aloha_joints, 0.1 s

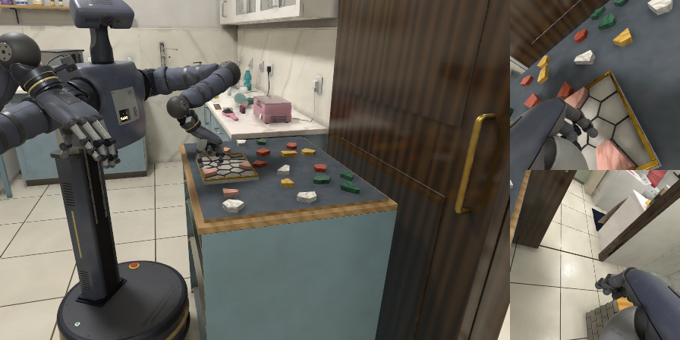R joints -28 75 71 115 87 -98 11, 368 -494 1098, 0 0 -100, 100 0 0, 96, tips 15 -12 123, 21 106 124, 4 106 125, -13 107 122, -28 104 102. L joints 98 12 -104 120 70 -104 144, 413 25 907, -3 -2 -100, -81 -59 4, 31, tips 15 -15 125, 15 -76 126, 6 -45 63, -10 -42 56, -22 -41 51. Torso joints 640. Base. Camera 869 -1061 1334, -25 90 -36, 96 27 1
[1.715, 0.204, -1.812, 2.095, 1.229, -1.813, 2.507, 0.32, 0.015, -0.015, 0.125, 0.015, -0.076, 0.126, 0.006, -0.045, 0.063, -0.010, -0.042, 0.056, -0.022, -0.041, 0.051, -0.488, 1.305, 1.245, 2.015, 1.512, -1.707, 0.193, 1.00, 0.015, -0.012, 0.123, 0.021, 0.106, 0.124, 0.004, 0.106, 0.125, -0.013, 0.107, 0.122, -0.028, 0.104, 0.102, 0.640, 0.000, 0.000, 0.000]

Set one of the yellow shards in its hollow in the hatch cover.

[1.796, 0.233, -1.843, 2.059, 1.237, -1.729, 2.438, 0.37, 0.015, -0.011, 0.124, 0.015, -0.082, 0.126, 0.006, -0.043, 0.070, -0.010, -0.041, 0.060, -0.022, -0.039, 0.056, -0.488, 1.307, 1.245, 2.013, 1.513, -1.707, 0.194, 1.00, 0.015, -0.012, 0.123, 0.021, 0.106, 0.124, 0.004, 0.106, 0.125, -0.013, 0.107, 0.122, -0.028, 0.104, 0.102, 0.640, 0.000, 0.000, 0.000]
